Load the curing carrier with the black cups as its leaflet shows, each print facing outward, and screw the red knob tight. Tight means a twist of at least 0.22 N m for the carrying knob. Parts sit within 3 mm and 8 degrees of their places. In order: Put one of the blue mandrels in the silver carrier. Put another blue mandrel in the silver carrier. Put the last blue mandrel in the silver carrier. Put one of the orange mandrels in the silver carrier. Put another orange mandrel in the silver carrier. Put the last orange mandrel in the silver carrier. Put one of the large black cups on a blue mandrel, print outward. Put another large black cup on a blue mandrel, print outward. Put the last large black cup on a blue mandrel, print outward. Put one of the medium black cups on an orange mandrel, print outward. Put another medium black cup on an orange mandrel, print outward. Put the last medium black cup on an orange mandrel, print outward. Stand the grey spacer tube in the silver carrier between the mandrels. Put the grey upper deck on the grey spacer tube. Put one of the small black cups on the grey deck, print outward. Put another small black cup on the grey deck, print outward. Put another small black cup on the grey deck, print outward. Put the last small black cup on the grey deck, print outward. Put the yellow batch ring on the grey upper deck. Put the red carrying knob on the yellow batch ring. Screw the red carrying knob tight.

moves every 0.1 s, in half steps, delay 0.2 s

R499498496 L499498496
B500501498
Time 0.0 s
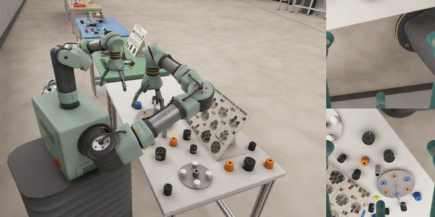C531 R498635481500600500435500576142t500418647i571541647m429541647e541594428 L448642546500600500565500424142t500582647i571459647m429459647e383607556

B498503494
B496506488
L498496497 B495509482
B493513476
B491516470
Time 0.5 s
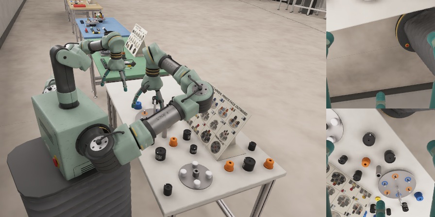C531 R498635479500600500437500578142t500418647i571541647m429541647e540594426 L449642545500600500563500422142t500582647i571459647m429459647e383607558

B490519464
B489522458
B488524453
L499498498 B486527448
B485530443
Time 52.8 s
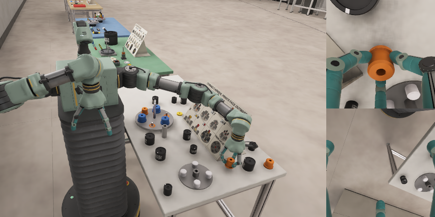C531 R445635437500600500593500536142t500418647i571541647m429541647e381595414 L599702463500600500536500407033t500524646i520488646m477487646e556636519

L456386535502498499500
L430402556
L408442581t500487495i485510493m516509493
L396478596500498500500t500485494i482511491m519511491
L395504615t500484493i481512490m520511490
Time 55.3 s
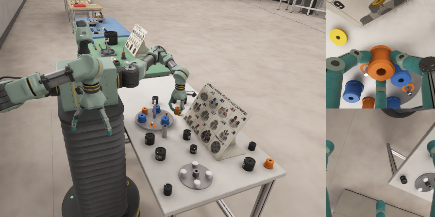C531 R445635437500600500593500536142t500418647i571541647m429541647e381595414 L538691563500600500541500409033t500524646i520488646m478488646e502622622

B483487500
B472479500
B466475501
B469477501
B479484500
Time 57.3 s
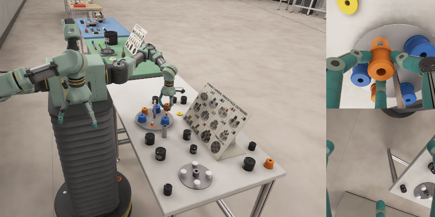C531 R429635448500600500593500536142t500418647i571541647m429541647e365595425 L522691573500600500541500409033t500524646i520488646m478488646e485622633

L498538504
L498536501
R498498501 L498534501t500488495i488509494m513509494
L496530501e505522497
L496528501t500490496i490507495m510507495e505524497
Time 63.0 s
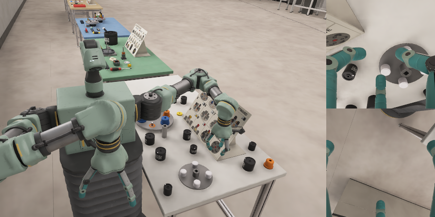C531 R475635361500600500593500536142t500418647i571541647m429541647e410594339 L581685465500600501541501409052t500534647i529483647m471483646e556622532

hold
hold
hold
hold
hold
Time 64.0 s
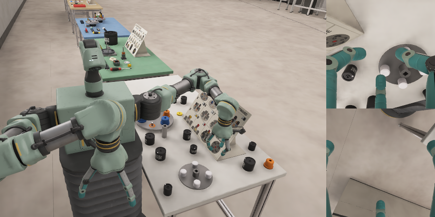C531 R474635362500600500593500536142t500418647i571541647m429541647e411595338 L582685464500600500541500409052t500534647i529483647m471483646e557622531

L628522481e553506443
L643524488499500498500e556510434
R497498502 L651524497e556514430
L654524508e556514422
L651524517
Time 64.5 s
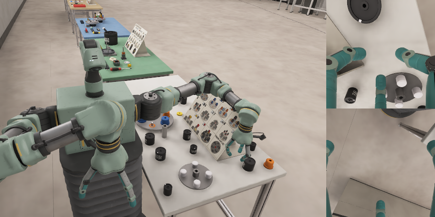C531 R475635361500600500593500536142t500418647i571541647m429541647e411595338 L608689461499600500541500409052t500534647i529483647m471483646e567623520

L645524526
L628522530
L610516533
L592512531
L573508527
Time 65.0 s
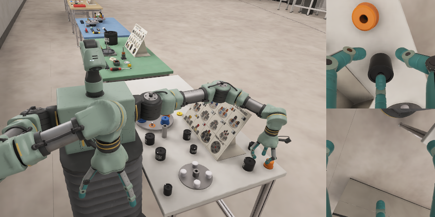C531 R475635361500600500593500536142t500418647i571541647m429541647e410595338 L640696465499600500541500409052t500534647i529483647m471483646e578625502

L549506522
hold
L506498505
hold
hold
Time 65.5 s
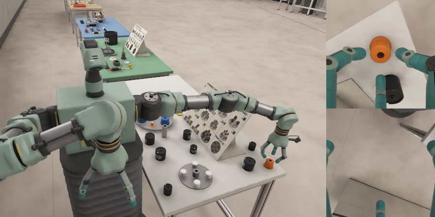C531 R475635361500600500593500536142t500418647i571541647m429541647e410595338 L653698470500600500541500409052t500534647i529483647m471483646e584629486

hold
hold
hold
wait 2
L494508499
L494522499
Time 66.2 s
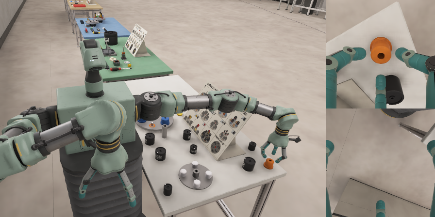C531 R475635361500600500593500536142t500418647i571541647m429541647e410595338 L653698470500600500541500409052t500534647i529483647m471483646e584629486

L494538499
L496544501t500499500i499500500
L496538501t500495499i494504498m506503499
L496528501t500496500i497502500m503501500
L496514501t500495500i496502500m504502500
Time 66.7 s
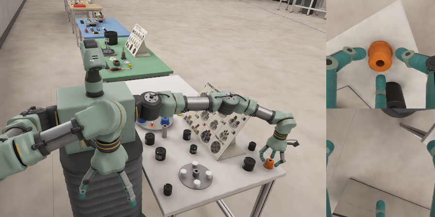C531 R475635361500600500593500536142t500418647i571541647m429541647e410595338 L653705470500600500541500409051t500534647i529483647m471483646e585630484

L495504503500500500500t500496501i497501501m503502501
Lt500495500i496502500
L496496501t500495500i496502500m504502500
Lt500494500i496503500m505503500
L496494501t500499500i500501500m505503500
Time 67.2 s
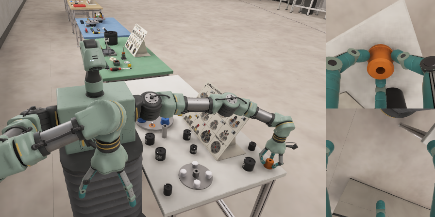C531 R474635362500600500593500536142t500418647i571541647m429541647e410595338 L653708470500600500541500409038t500526647i523486647m476486647e585632483

L496478501t500494498i493505497m507505497
L496462501t500488495i485509493m514509493
L496444501t500487494i484509492m514508492
L490434500i485508493
L470434492m513507494
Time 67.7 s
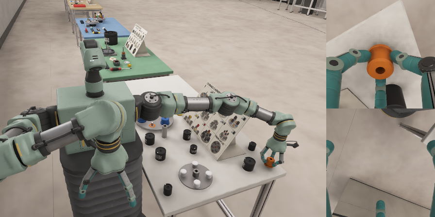C531 R475635361500600500593500536142t500418647i571541647m429541647e410595338 L653705469500600500541500409033t500524647i522488646m479488647e585631484

L445438484
L420448473
L402456468i485510493m515508493e470490579
L387462464t500488495m515509493e468496573
L368462460t500486494i483511491m517510492e464498571
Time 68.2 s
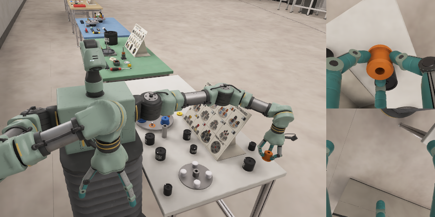C531 R474635362500600500593500536142t500418647i571541647m429541647e410595338 L643692466500600500541500409033t500524646i521487646m479488646e581626496

L351460465t500484493i480512489m519511490e462496568
L338458484e452496575
L336456509e442496582
L340456543i481513490e430496588
L349456571
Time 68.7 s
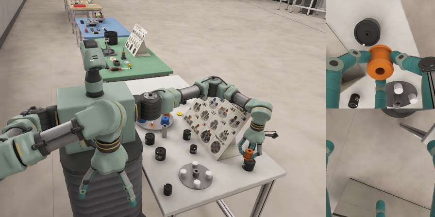C531 R475635361500600500593500536142t500418647i571541647m429541647e410594338 L613684459501600500541500409033t500524646i521487646m479488646e571625514

L360460593
L371470602e385490594
L386494599e383504584
L406518582
L438538555
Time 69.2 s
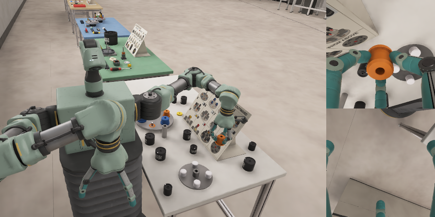C531 R474635362500600500593500536142t500418647i571541647m429541647e411595338 L582676476501600500541499409033t500524646i521487646m479488646e550623536

L466540528499500503500
L487528509t500487495i485511493m516508493
L495512503t500489496i487509494m513507495
Lm513507494
hold
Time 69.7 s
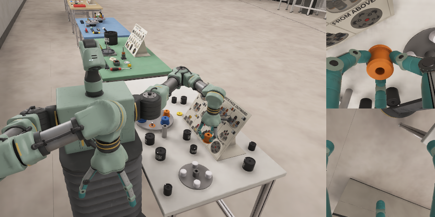C531 R475635361500600500593500536142t500418647i571541647m429541647e411595338 L572683485500600500541500409033t500524646i522487646m479488646e535626545

hold
hold
hold
L501498502
hold
hold
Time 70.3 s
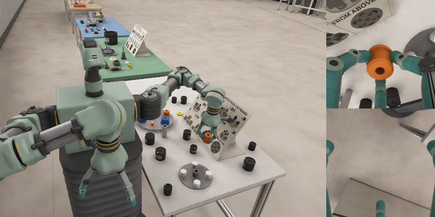C531 R474635362500600500593500536142t500418647i571541647m429541647e411595338 L572683485500600500541500409033t500524647i522487646m479488646e535626545

hold
hold
B497498500
B490494500
B481489500
B472485500
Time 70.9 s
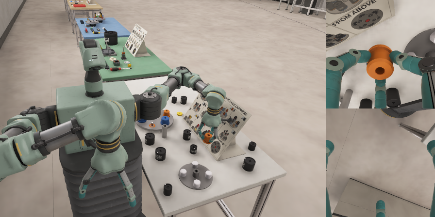C531 R474635362500600500593500536142t500418647i571541647m429541647e410595339 L572684485500600500541500409033t500524647i522487646m479488646e534626546

B463480500
B456475500
B451472500
B446470501
B443468501
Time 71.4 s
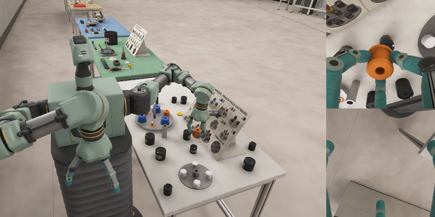C531 R460635374500600500593500536142t500418647i571541647m429541647e395594351 L557684498500600500541500409033t500524647i522487646m479488646e519626558

B441467500
B441467500
B442468500
B445469500
B449471500
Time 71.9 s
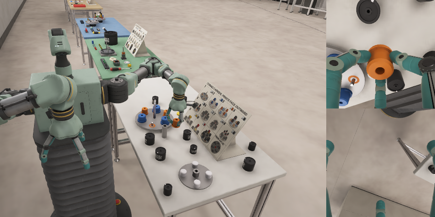C531 R432635396500600500593500536142t500418647i571541647m429541647e369595373 L530684520500600500542500409033t500524647i522487646m479488646e492626580

B454475501
B461479501
B469483500
B478487500
B487492500
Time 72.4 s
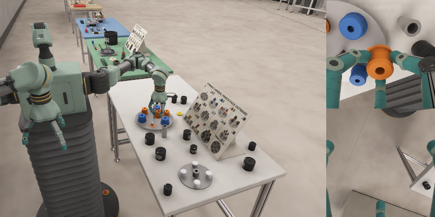C531 R409635416500600500593500536142t500418647i571541647m429541647e346595392 L506683540500600500542500409033t500524647i522487646m479488646e469626599

hold
hold
hold
hold
hold
